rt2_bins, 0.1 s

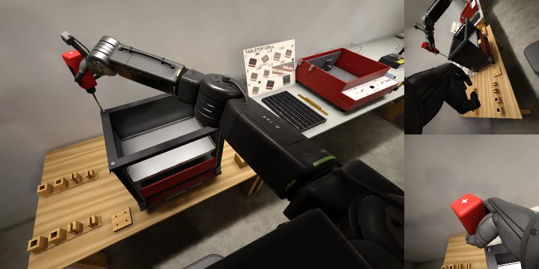R 728 134 584, 23 82 -52, 94 -32 -9, 32, tips 4 17 101, 19 60 104, 4 64 106, -11 74 102, -25 63 92. L 313 513 490, 17 5 -98, -46 89 -3, 8, tips 14 -25 90, 14 -55 92, 5 -37 62, -8 -33 55, -18 -33 50. Base. Head -23 49. Camera 122 -28 858, 61 -26 -75, -40 -92 0

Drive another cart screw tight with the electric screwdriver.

0 128 128 128 128 128 128 201 128 128 128 128 128 128 128 128 128 128 128 128 128 128 128 128 128 128 128 128 128 228 128 128 128 128 128 128 128 128 128 128 128 128 128 128 128 128 128 128 128 128
